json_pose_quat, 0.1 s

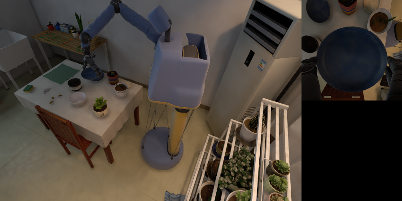R 758 -127 1106, 2 1 -100, -92 39 -1, 152, tips 0 -104 170, 15 104 170, -15 103 170. Base. Camera 22 1153 2140, 8 -69 -72, -99 -14 2
{"arm": {"position": [0.758, -0.127, 1.106], "rotation": [0.010, -0.550, 0.835, -0.002], "gripper": 0.152, "thumb": [0.000, -0.104, 0.170], "index": [0.015, 0.104, 0.170], "middle": [-0.015, 0.103, 0.170]}, "base": [0.000, 0.000, 0.000]}

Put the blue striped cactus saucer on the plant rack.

{"arm": {"position": [0.727, -0.097, 1.137], "rotation": [0.004, -0.613, 0.790, -0.001], "thumb": [0.000, -0.087, 0.176], "index": [0.015, 0.091, 0.176], "middle": [-0.015, 0.092, 0.175]}}
